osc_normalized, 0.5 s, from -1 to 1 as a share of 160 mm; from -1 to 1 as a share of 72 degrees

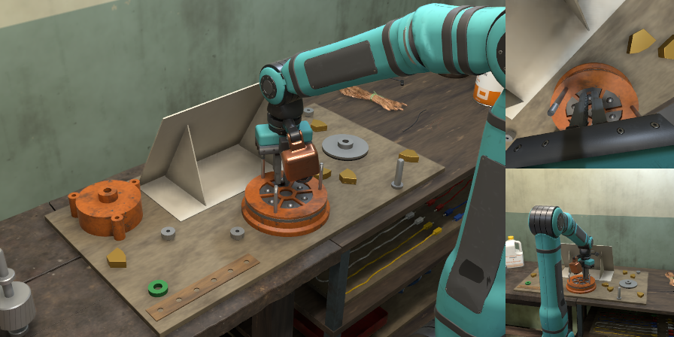R 533 -19 69, 0 1 -100, -49 -87 0, 8. Camera -311 791 841, 64 -55 -54, -65 -76 0

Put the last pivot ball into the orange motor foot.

[0.000, -0.001, -0.002, 0.000, 0.000, 0.000, 0.63]
